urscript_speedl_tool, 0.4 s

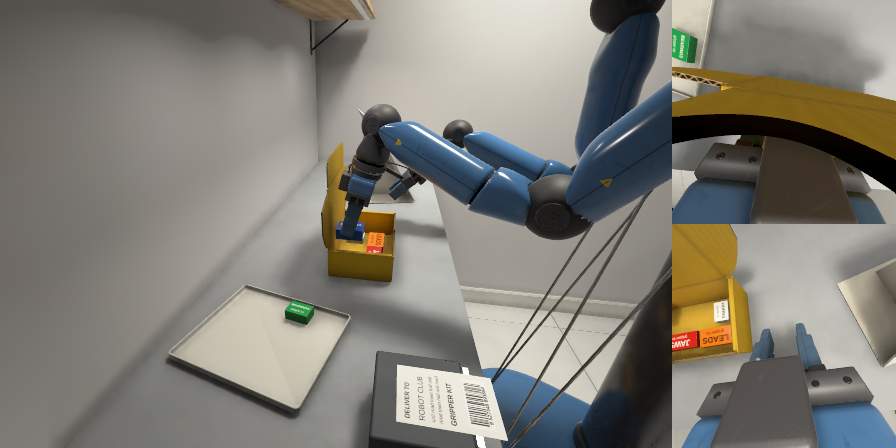R 170 324 887, -66 74 12, 18 0 98, 34. L 30 314 643, -25 97 5, 19 0 98, 44. Base. Camera 423, 0 44 90, 100 0 0

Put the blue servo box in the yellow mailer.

speedl(in_tool([0.000, 0.000, 0.000, 0.00, 0.00, 0.00]), a=5) # right
rq_move(162) # right
speedl(in_tool([-0.033, 0.024, 0.147, 0.01, 0.00, -0.02]), a=5) # left
rq_move(162) # left
set_base([0.000, 0.000, 0.000])
